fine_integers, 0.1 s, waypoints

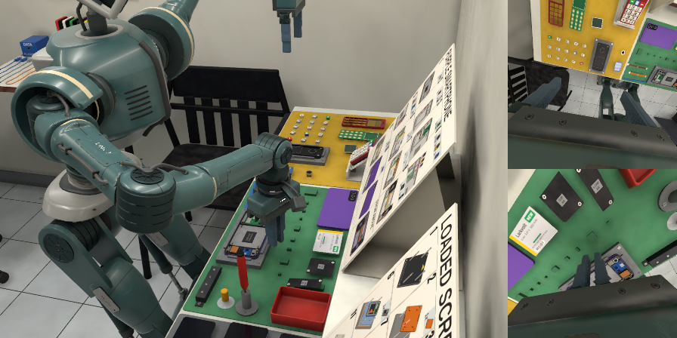R 431 -124 46, -1 -1 -100, -47 -88 1, 9. L 365 338 320, 0 0 -100, 0 -100 0, 110. Base. Camera 698 -992 759, -28 81 -51, 95 29 -7
43137,-12371,4648,30366,-7647,-142,928,36484,33751,32031,-31409,-24,-11,11000,0,0,0

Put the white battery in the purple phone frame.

45528,-10771,4660,28916,-12054,-166,964,36486,33746,32030,-31413,-23,-8,11000,-45,-14,-2
